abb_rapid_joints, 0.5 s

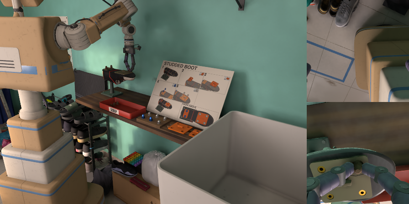R joints 123 30 -134 80 -67 31 -98, 461 -349 942, -1 0 -100, -59 -81 0, 8, tips 0 -13 145, 0 12 146. L joints 3 16 -35 120 34 -115 94, 272 218 727, 0 0 -100, 0 -100 0, 126, tips 0 75 146, 0 -74 147. Torso joints 461. Base. Camera -911 -860 1269, 91 24 -35, 25 -97 0
T_ROB_R: MoveAbsJ [122.9,30.4,-134.4,80.4,-67.3,30.8,-98.2], vmax, fine, tool0;
T_ROB_R: g_MoveTo 7.6;
T_ROB_R: Set_thumb [0.0,-12.6,145.3];
T_ROB_R: Set_index [0.0,11.7,146.2];
T_ROB_L: MoveAbsJ [2.6,16.2,-34.8,119.8,34.1,-114.8,94.2], vmax, fine, tool0;
T_ROB_L: g_MoveTo 126.1;
T_ROB_L: Set_thumb [0.0,74.6,146.0];
T_ROB_L: Set_index [0.0,-74.1,146.5];
Set_torso [460.6];
Set_base [0.0,0.0,0.0];

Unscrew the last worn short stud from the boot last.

T_ROB_R: MoveAbsJ [123.3,30.2,-134.9,80.6,-67.1,31.1,-134.7], vmax, fine, tool0;
T_ROB_R: g_MoveTo 0.0;
T_ROB_R: Set_thumb [0.0,4.6,136.5];
T_ROB_R: Set_index [0.0,-15.5,131.2];
T_ROB_L: MoveAbsJ [2.7,16.3,-34.9,120.1,34.0,-115.1,94.4], vmax, fine, tool0;
Set_torso [459.3];
